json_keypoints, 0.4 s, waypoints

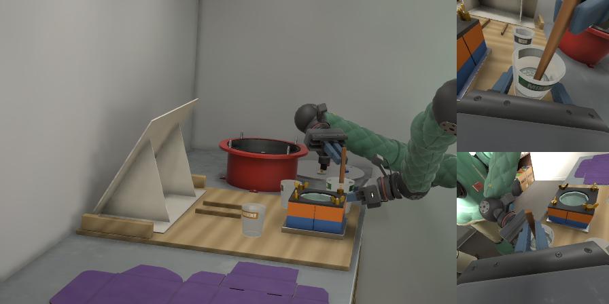R 594 -466 151, -18 91 -37, 98 20 0, 11. L 600 -449 51, 82 -47 -32, -50 -87 0, 67. Base. Camera 1301 1446 576, -20 -96 -21, -98 19 7
{"right": {"points": [615.5, -575.6, 195.6, 578.7, -469.3, 151.1, 608.8, -463.3, 151.1]}, "left": {"points": [502.0, -392.1, 89.4, 578.4, -486.6, 50.3, 622.2, -410.9, 50.7]}, "base": [0.0, 0.0, 0.000]}

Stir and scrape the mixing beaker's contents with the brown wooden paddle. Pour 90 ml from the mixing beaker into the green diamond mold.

{"right": {"points": [621.3, -579.8, 195.1, 589.7, -472.3, 150.7, 609.5, -468.4, 150.7]}, "left": {"points": [501.7, -392.1, 89.9, 579.0, -485.3, 51.0, 621.1, -412.6, 51.4]}, "base": [-0.1, 0.0, 0.000]}
